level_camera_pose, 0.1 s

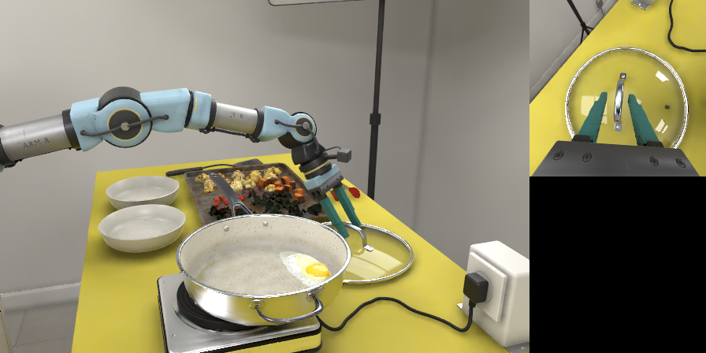R 179 470 991, 47 85 -22, -65 17 -74, 39. Camera 530, -1 33 94, 100 2 0
R545617498547585478435517426039

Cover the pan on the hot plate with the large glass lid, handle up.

R545617498547585478435517426000
